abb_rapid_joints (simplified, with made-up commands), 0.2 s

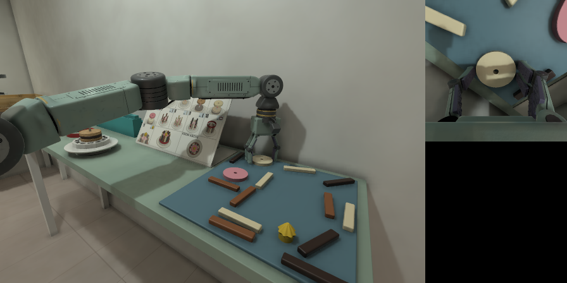R joints 11 101 96 56 77 91 84, 744 -416 23, 0 0 -100, -50 87 0, 83. Torso joints 618. Base. Camera 82 -474 295, 89 33 -32, 35 -94 2
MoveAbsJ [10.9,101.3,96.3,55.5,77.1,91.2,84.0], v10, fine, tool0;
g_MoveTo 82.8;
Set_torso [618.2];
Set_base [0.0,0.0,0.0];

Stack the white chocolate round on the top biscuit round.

MoveAbsJ [10.9,101.3,96.3,55.5,77.1,91.3,84.0], v10, fine, tool0;
g_MoveTo 70.7;
Set_base [0.0,0.3,0.0];
